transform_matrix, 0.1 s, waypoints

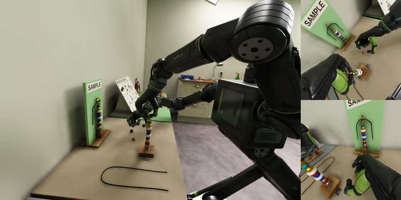R 509 -69 76, -8 77 -63, 99 10 0, 25, tips 16 19 107, 16 75 108, 6 44 74, -10 40 66, -22 39 60. L 462 32 172, -25 10 -96, -90 35 27, 0, tips 17 -37 106, 19 -53 108, 7 -44 74, -10 -40 66, -22 -39 59. Base. Camera 494 584 408, -6 -96 -26, -100 4 6
right matrix: -0.068 0.995 -0.077 0.509 0.631 0.103 0.769 -0.069 0.773 0.004 -0.635 0.076; gripper: 0.025; thumb: 0.016 0.019 0.107; index: 0.016 0.075 0.108; middle: 0.006 0.044 0.074; ring: -0.010 0.040 0.066; little: -0.022 0.039 0.060
left matrix: -0.364 -0.896 -0.254 0.462 -0.931 0.349 0.105 0.032 -0.005 0.275 -0.962 0.172; gripper: 0.000; thumb: 0.017 -0.037 0.106; index: 0.019 -0.053 0.108; middle: 0.007 -0.044 0.074; ring: -0.010 -0.040 0.066; little: -0.022 -0.039 0.059
base: 0.000 0.000 0.000

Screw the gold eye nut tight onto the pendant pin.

right matrix: -0.066 0.995 -0.076 0.509 0.632 0.100 0.768 -0.069 0.772 0.003 -0.636 0.077
left matrix: -0.710 -0.677 -0.192 0.464 -0.704 0.681 0.201 0.032 -0.005 0.278 -0.961 0.171; thumb: 0.019 -0.047 0.101; index: 0.021 -0.044 0.102; middle: 0.007 -0.044 0.071; ring: -0.010 -0.040 0.063; little: -0.021 -0.039 0.056
base: 0.000 0.001 0.001
